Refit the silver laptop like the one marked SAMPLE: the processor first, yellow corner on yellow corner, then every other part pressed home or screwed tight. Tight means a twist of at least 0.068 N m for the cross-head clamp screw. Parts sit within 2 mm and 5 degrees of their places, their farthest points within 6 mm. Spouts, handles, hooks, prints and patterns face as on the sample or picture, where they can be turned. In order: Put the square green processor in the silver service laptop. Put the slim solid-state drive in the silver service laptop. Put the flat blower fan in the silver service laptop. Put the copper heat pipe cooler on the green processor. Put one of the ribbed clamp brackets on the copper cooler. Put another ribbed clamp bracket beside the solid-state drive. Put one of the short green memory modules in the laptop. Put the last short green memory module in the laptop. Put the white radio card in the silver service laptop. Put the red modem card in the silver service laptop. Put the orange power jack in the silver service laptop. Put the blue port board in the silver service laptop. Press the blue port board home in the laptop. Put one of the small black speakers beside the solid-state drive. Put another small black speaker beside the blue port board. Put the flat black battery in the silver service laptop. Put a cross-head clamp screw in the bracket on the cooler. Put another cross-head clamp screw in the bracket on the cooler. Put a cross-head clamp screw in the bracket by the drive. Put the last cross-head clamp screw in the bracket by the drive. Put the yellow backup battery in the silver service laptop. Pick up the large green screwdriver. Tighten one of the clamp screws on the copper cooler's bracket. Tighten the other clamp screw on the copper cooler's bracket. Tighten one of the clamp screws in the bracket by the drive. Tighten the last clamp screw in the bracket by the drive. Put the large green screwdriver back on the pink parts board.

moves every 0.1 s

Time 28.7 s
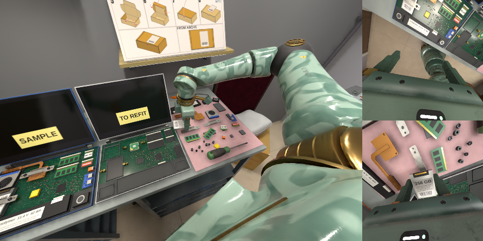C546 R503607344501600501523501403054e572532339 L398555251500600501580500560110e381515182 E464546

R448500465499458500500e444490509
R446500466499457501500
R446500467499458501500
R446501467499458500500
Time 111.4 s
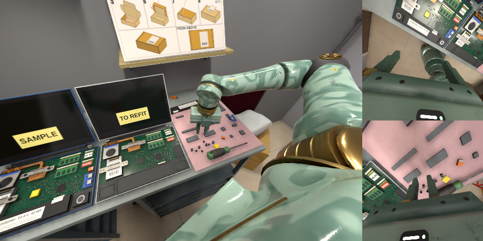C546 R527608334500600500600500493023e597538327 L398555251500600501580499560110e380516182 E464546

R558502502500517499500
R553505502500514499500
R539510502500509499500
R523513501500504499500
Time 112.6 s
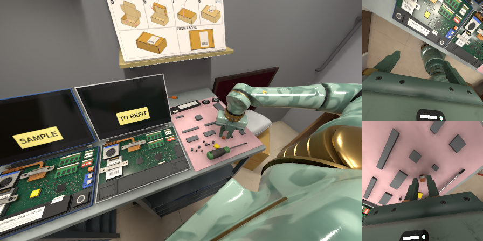C546 R551617335501600500596499471023e616545308 L398555251500600501580500560110e380516182 E464546

R500506500
hold
hold
R500500499499501500478
hold
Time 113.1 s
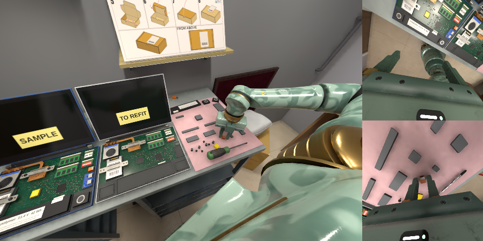C546 R551618335501600499596499471013e615544308 L398555251500600501580500560110e380516182 E464546

R500499500500500500500
hold
R500498500
R500491499
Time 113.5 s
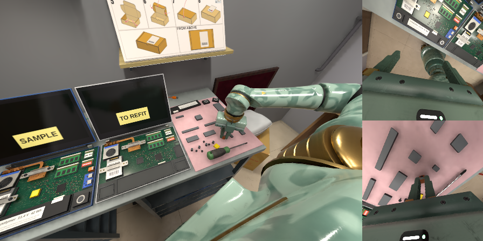C546 R551618335501600499596499471012e615544308 L398555251500600501580500560110e380516182 E464546

R498482499500502500500
R488475498500509500500
R474474496500516500500
R459483494500521500500
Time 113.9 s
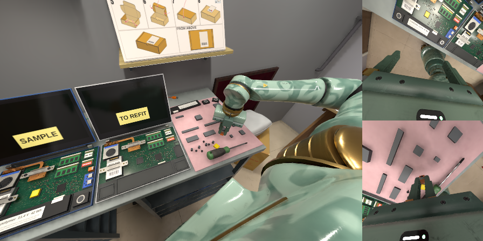C546 R545608334501600500591499458012e613543312 L398555251500600501580500560110e380516182 E464546

R449494492500525500500e459485545
R444499491500527500500
R444500491500527501500
R443500490500527501500
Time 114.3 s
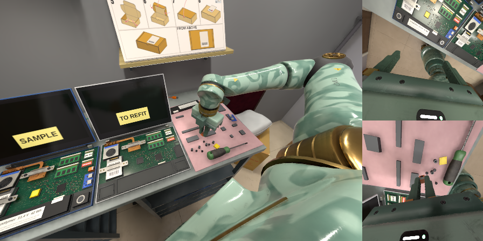C546 R522607330502600500568499427012e592537331 L398555251500600501580500560110e381516182 E464546

R444501491500526501500
R448507492500523501500
R455513493500520501500
R471517496500512501500
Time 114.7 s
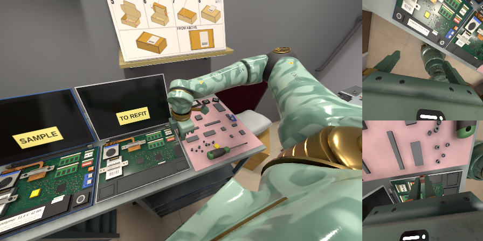C546 R500609326502600500538499408012e568538340 L398555251500600501580500560110e381516182 E464546

R487518498500505501500
R497511499
R500504500
hold
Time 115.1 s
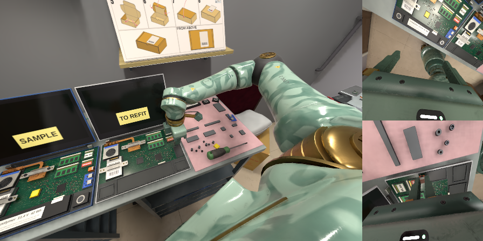C546 R496615326501600500534499406012e564541341 L398555251500600501580500560110e380516182 E464546

hold
R501502500
R501504500501500501500
R500505500
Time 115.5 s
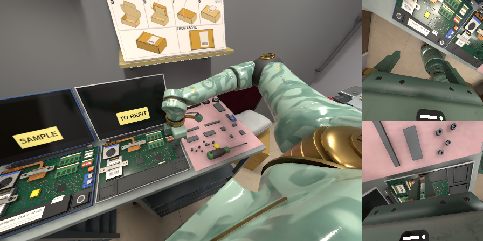C546 R496616326500600500534500406012e564541341 L398555251500600501580499560110e380516182 E464546

R500505500
hold
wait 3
R500501500
R500503500e497499500
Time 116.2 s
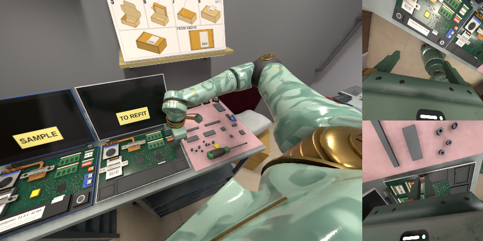C546 R496617326500600500534500406012e564542341 L398555251500600501580499560110e380516182 E464546

R500506500e497501500
R500509500e497504500
R500510500e498503501
Re499502501
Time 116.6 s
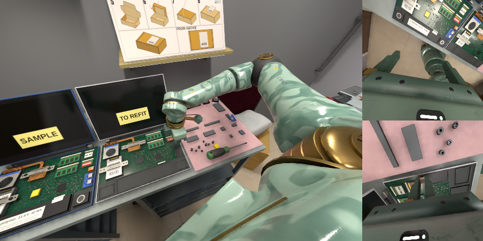C546 R496617326500600501534501406012e563541342 L398555251500600501580499560110e380516182 E464546

hold
hold
R500505500
R500502500499500500510
R500502500499500500505
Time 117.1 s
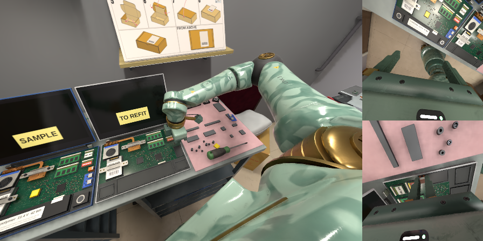C546 R496617326500600500534500406023e564541341 L398555251500600501580499560110e380516182 E464546

R500501500
hold
hold
hold
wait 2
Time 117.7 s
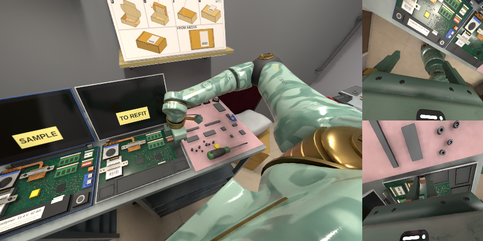C546 R496618326500600500534500406017e564541341 L398555251500600501580500560110e381516182 E464546

R501493500
R501488500
R500491499
hold
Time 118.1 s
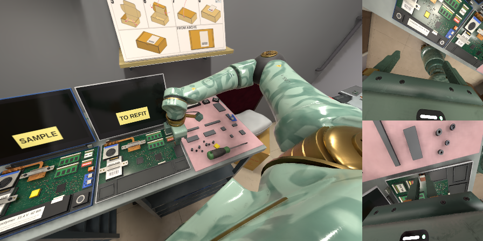C546 R496614326500600500534500406017e564540341 L398555251500600501580500560110e380516182 E464546

hold
R500500500501500500492
hold
hold
